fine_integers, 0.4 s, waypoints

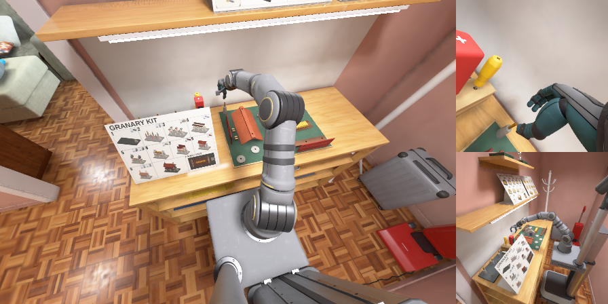R 683 -9 193, 18 3 -98, 98 12 18, 35, tips 13 15 105, 18 63 105, 3 63 105. Base. Head -15 58. Camera 7 141 715, 51 -14 -85, -26 -97 0
68320,-917,19329,19947,22580,2126,3499,1267,1514,10465,1813,6260,10511,341,6287,10497,0,0,0,-2611,10109

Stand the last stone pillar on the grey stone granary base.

73444,-3047,12225,20753,21464,2262,3494,1255,1456,10465,1809,6236,10510,344,6347,10495,3,-12,1,-2609,10106
